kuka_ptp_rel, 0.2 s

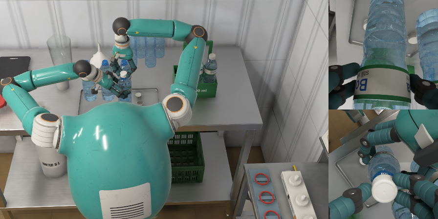R joints 115 56 -68 113 -62 96 -149, 348 -79 243, 0 1 -100, 59 81 1, 23, tips 0 -21 145, 12 19 146, -12 19 146. L joints 81 48 -56 128 -102 57 108, 348 -75 150, 11 -71 -70, 99 17 -2, 52, tips 0 35 145, 12 -35 146, -12 -34 146. Torso joints 478. Base. Camera -1000 69 1384, 68 -17 -71, -21 -98 3

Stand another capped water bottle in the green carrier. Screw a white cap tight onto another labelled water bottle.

R: PTP_REL {A1 1.11, A2 0.68, A3 -1.97, A4 0.45, A5 0.40, A6 -1.78, A7 18.00}
R: GRIP(7.7)
L: GRIP(37.3)
